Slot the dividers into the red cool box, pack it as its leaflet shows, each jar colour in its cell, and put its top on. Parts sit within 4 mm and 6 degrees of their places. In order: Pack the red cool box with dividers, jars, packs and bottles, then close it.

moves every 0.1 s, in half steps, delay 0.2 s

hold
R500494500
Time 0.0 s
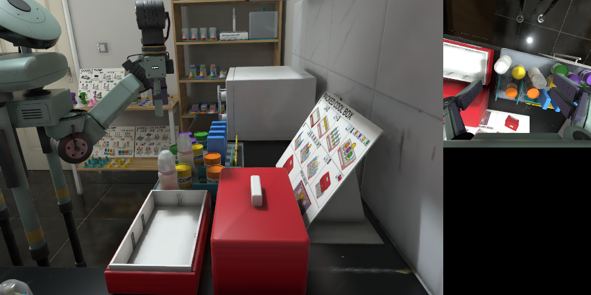C520 R460546464500600500484500599120e435528539

R500484500e500484500
R500474500e501472502
R500478500e501474502
R500490500
hold
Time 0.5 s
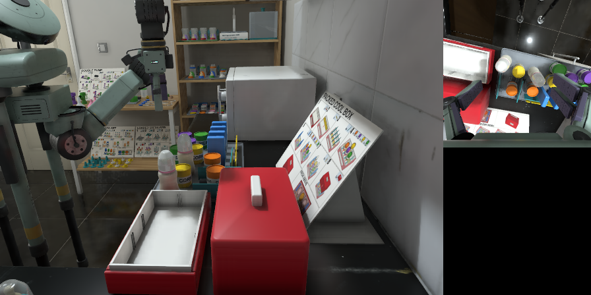C520 R460542464500600500484500599120e435525539

hold
hold
B501500500
B509498498
B523494494
B538489491
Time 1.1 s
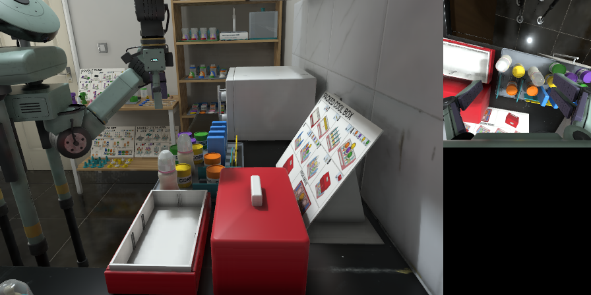C520 R460541464500600500484500599120e435523539

B547487489
B549487488
B543488489
B530492493
B515496497
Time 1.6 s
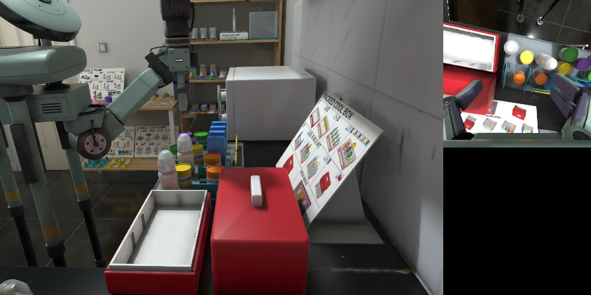C520 R479541457500600500488500599120e457523533

hold
hold
hold
hold
hold
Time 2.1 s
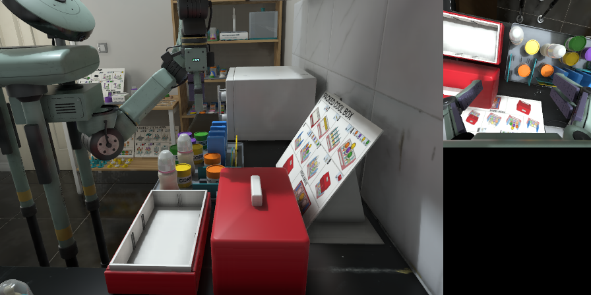C520 R487541454500600500489500599120e466523530

hold
hold
E499508
E498520
E498526
hold
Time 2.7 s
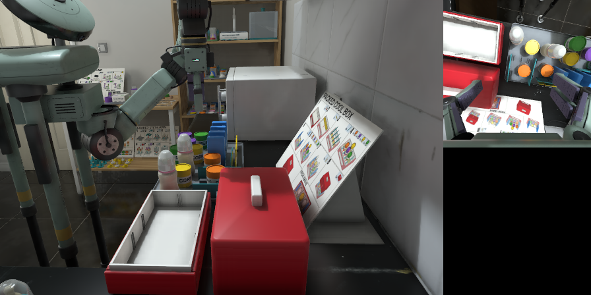C520 R487541454500600500489500599120e466523530

hold
hold
hold
hold
hold
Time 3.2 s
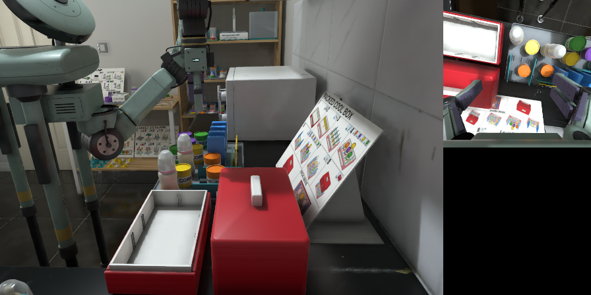C520 R487541454500600500489500599120e466523530

hold
R506502519500496500500
R515504539500490500491e484504529
R523506554500482500500e478506539
R524508559500474500479e474506543
R523510562500468500500
R523510562500464500479
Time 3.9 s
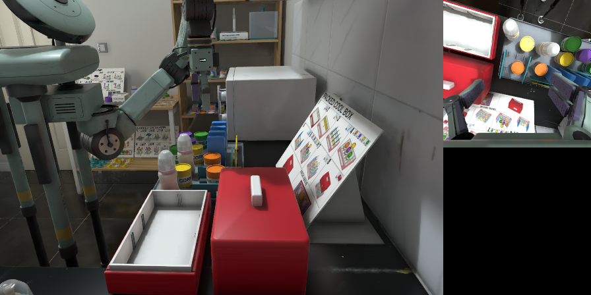C520 R491542463500600500479500598111e463524536

R524510557500464500500
R523510555502464499484
R523508554502464499500
R520508552500462500482
R519508550500462500500
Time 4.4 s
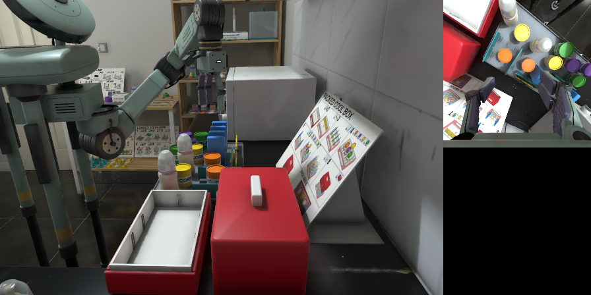C520 R497545479500600500448500585080e456526546

R521508550500462500485
R521508550500464500500e472494516
R519510550502464499482
R519512550502464499500
R520512552500462500482
